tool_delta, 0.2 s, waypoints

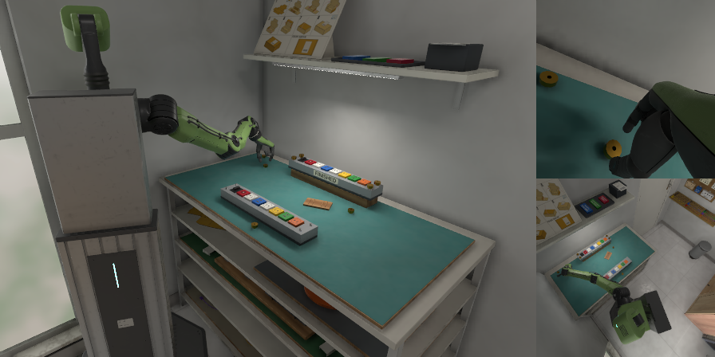R -5 607 1652, 0 100 0, 93 0 36, 23, tips 15 20 124, 15 73 125, 6 43 74, -10 40 66. Base. Camera 1483, 1 40 92, 100 -1 0

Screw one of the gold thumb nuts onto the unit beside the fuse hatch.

R500500504500500499499t500500500i500500500m500500500r500500500 B500500500
